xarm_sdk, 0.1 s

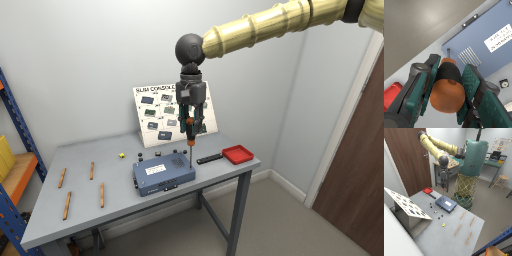R 663 -296 217, -1 -1 -100, 98 19 -1, 31. Base. Camera 329 110 472, 57 -70 -44, -77 -63 1
arm.set_servo_cartesian([663.3, -296.4, 217.0, -179.6, 0.3, 100.8])
arm.set_gripper_position(234)
base.move(0.0, 0.0, 0.0)

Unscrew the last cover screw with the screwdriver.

arm.set_servo_cartesian([665.1, -295.4, 213.6, -179.6, 0.3, 127.3])
arm.set_gripper_position(164)
